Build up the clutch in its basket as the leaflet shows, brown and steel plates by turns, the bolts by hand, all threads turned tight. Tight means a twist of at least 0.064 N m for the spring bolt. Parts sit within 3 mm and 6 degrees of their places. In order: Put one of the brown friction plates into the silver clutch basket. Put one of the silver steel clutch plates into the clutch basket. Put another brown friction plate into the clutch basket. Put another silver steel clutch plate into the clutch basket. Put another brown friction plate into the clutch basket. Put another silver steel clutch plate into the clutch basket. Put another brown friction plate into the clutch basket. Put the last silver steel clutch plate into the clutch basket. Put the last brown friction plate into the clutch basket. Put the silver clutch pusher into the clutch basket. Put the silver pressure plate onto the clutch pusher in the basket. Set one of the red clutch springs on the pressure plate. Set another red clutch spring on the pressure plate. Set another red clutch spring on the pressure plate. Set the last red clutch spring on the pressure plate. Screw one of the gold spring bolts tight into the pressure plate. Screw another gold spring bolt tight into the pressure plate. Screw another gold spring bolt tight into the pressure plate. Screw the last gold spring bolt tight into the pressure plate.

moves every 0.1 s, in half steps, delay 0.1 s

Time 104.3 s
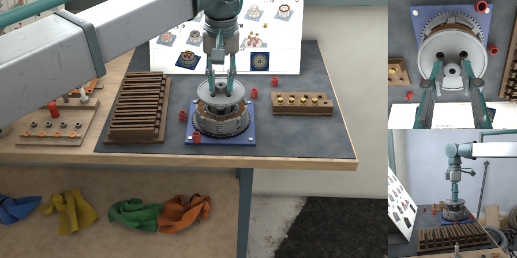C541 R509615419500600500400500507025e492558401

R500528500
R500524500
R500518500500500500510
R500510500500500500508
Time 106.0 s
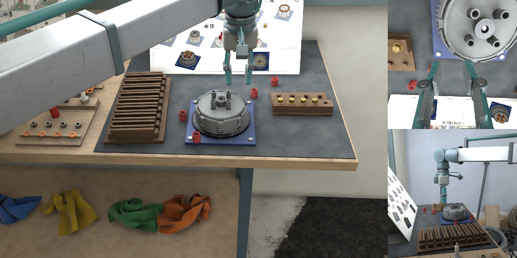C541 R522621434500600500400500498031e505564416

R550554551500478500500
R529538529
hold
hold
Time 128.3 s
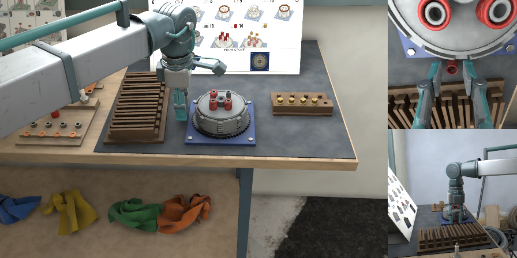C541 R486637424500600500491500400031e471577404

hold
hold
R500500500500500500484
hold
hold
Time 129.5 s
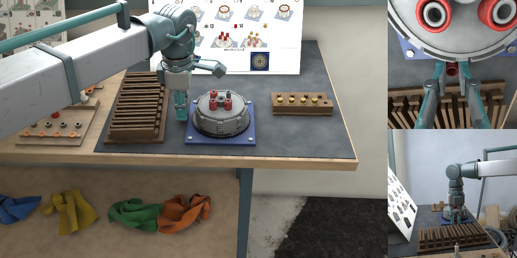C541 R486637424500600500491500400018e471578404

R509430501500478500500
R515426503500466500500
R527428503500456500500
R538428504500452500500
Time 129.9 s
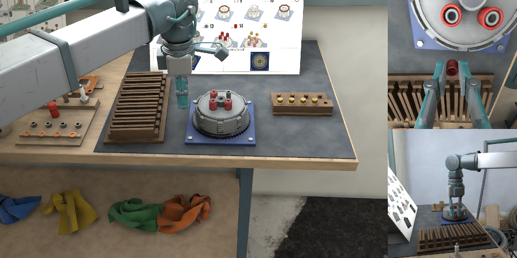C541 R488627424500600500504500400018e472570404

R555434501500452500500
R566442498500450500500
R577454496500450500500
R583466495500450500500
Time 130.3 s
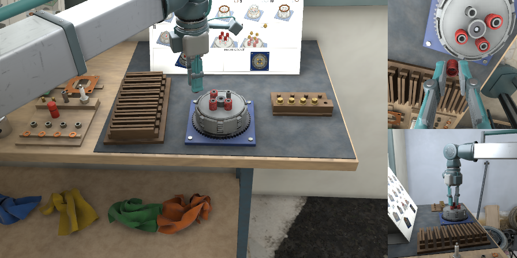C541 R497616424500600500532501405018e479560405

R581482494498452499500
R575496492498454499500
R559508494498462499500
R542514494500470500500
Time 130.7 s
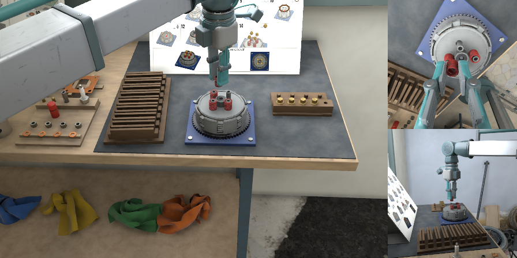C541 R510613423500600500556500417018e491557405

R524514497500482500500
hold
hold
R500500500
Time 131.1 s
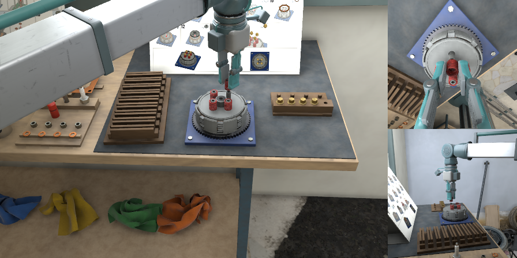C541 R514615423500600500565500424018e497558405

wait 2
R500504500
R499510502
R499520502
R499526502501500498500
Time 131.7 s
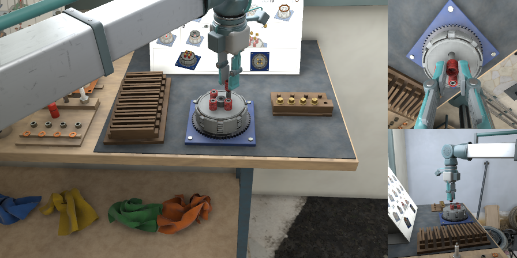C541 R514616423500600500565500424018e497559405

R500530500
R500530500
R500526500
R500520500500500500510
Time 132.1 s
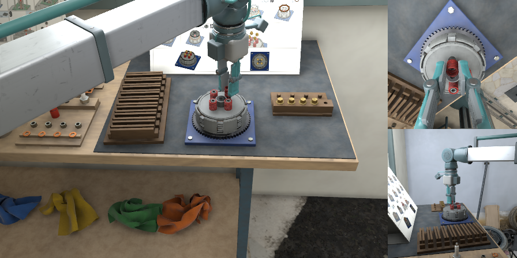C541 R514620423501600500565500424018e496563405

R500510500500500500507
hold
hold
hold
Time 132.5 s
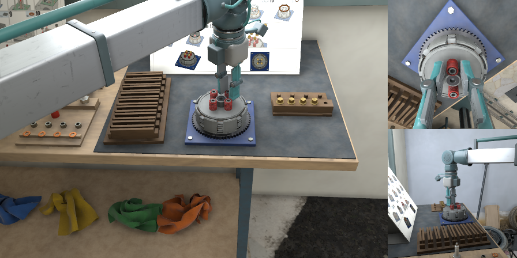C541 R514622423501600500565500424025e496565405

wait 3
R500478500
R500460500500494500496
R503456499500482500500
R504470501499470502500
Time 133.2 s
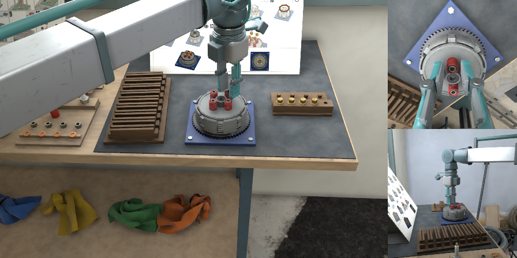C541 R514620423501600500565500424025e496563405

R509486504499460502500
R513492506500454500500
R516496506500450500500
R517498504500448500500
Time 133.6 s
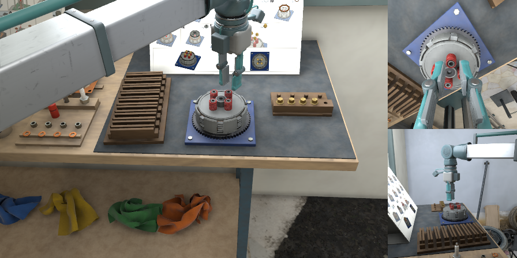C541 R515616423500600500579500438021e498559406

R521502504500448500500
R523504506500448500500
R527504506500450500500
R532506507500450500500
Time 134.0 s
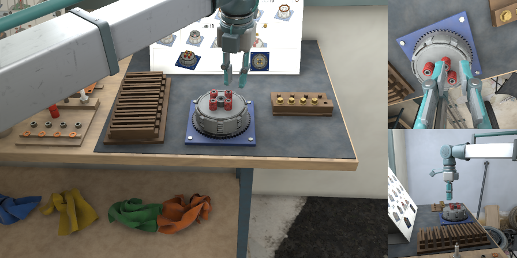C541 R518616424500600500593500464021e501559406

R534508506500450500500
R537510506500448500500
R539510507500448500500
R540512508500448500500
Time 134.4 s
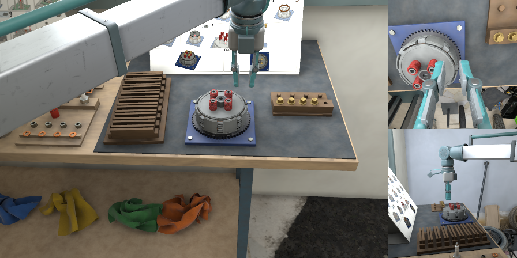C541 R524617425500600500600500493021e506560408

R540514508498450499500
R542516506498450499500
R544516506500450500500
R544516506500448500500
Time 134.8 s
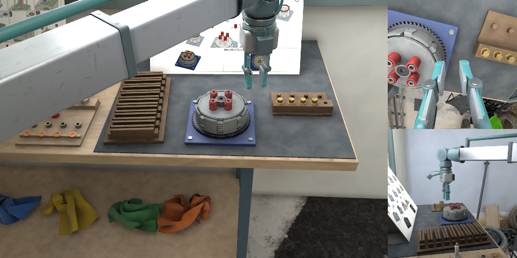C541 R530619426500600500598500522021e512562410

R544516506500448500500
R542516506500448500500
R540516505500450500500
R538518504500450500500
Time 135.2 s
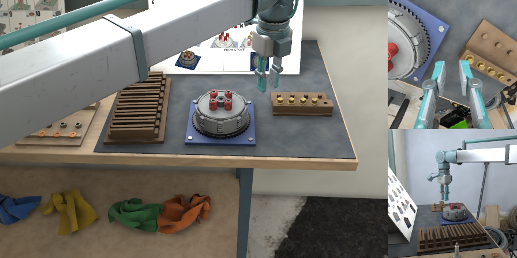C541 R538622427500600499587500550021e519564411

R534518503500450500500
R529518503500452500500
R525518502500458500500
R518518502500466500500
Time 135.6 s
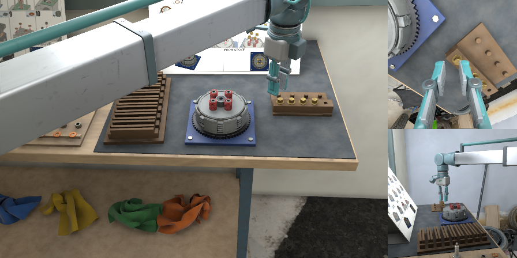C541 R544625428500600499569500572021e525567412

R512514501
R504508501500490500500
hold
hold
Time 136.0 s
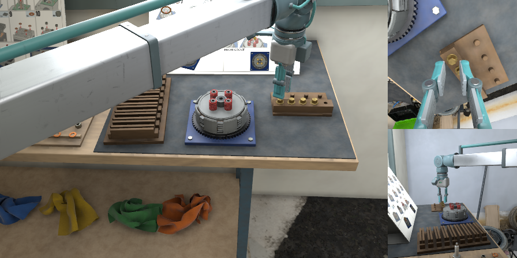C541 R546627428500600499558501582021e527569412

R500500500
hold
R500506500501496498500
R497516501501492498500
R497524501501490498500
R497524501
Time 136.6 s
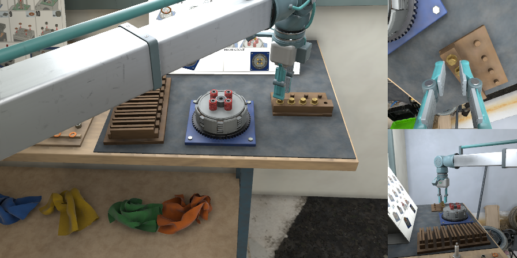C541 R546628428500600500556500583021e527570412

R500520500500496500500
R500516500
hold
R500506500
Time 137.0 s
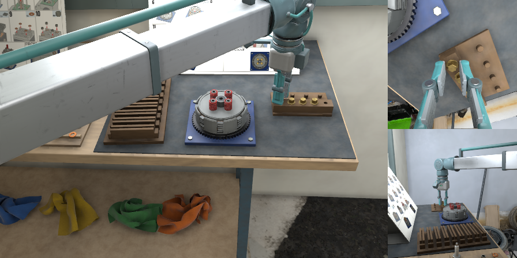C541 R546632428501600500553500585021e526573412

hold
R500500500500500500479
R500500500
hold
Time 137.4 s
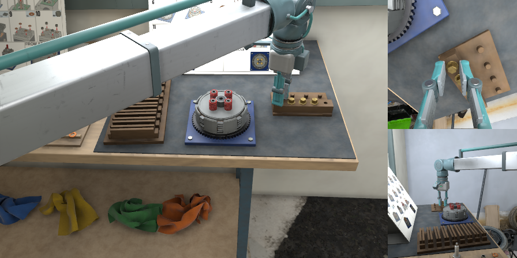C541 R546632428501600500553500585021e526574412

hold
hold
hold
hold
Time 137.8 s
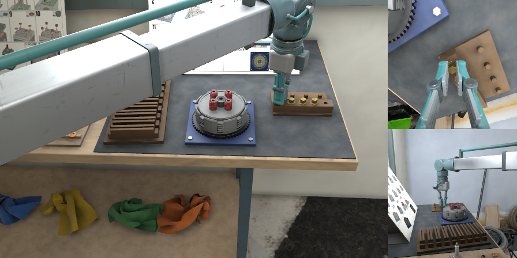C541 R546632428501600500553500585011e526574412

hold
R500480500500496500500
R500464500500490500500
R498458499500476500500
R494466498500464500500
R489476495499456502500
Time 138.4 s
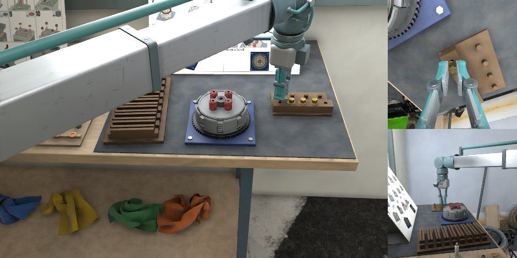C541 R546628428501600500549500587011e526570412

R481480492499454502500
R472478488500452500500
R462476484500452500500
R450474481500450500500
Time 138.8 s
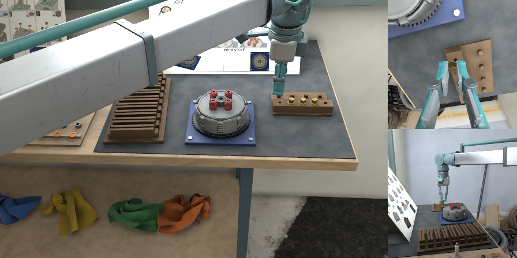C541 R543624427500600500525500597011e524567411

R440472474500452500500
R431470471500452500500
R423470468501452503500
R420470466499450502500
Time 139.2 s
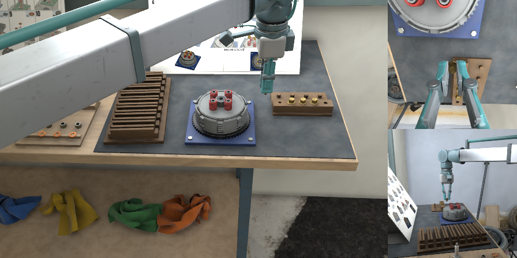C541 R534620423501600500497500600011e515563407

R420474466499452502500
R426478467500452500500
R435482471500456500500
R450492478500464500500
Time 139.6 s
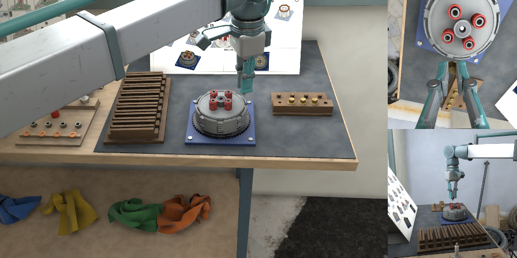C541 R521615418500600500470500595011e503559401

R464500486499472502500
R479504491
R491504496
hold
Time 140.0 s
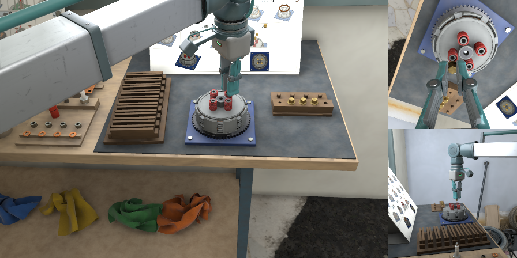C541 R514614415500600500453500588011e496558398

hold
hold
R500504500501498498500
R500508500
R498514499
